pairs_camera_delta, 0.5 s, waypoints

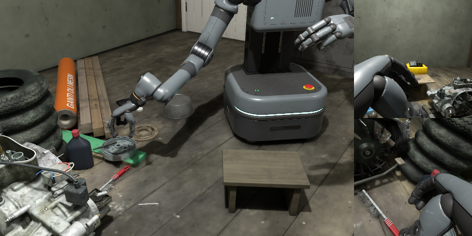R -210 61 1241, 0 96 29, -99 -5 15, 46, tips 17 15 124, 26 78 124, 6 78 125, -13 40 67. L 342 -198 864, -73 50 47, 50 -8 86, 44, tips 16 -16 124, 26 -77 124, 6 -77 125, -13 -40 67. Camera 859, -4 -87 -49

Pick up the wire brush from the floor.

R: position x=-61 y=+29 z=-10 rotation rx=-0.9 ry=+18.4 rz=+8.6 grip=+1 thumb thumb_x=+0 thumb_y=+0 thumb_z=+0 index index_x=+0 index_y=+0 index_z=+0 middle middle_x=+0 middle_y=+0 middle_z=+0 ring ring_x=+0 ring_y=+1 ring_z=+0 | L: position x=-13 y=-20 z=-46 rotation rx=-1.3 ry=+2.1 rz=+12.8 thumb thumb_x=+0 thumb_y=+0 thumb_z=+0 index index_x=+0 index_y=+0 index_z=+0 middle middle_x=+0 middle_y=+0 middle_z=+0 ring ring_x=+0 ring_y=+0 ring_z=+0
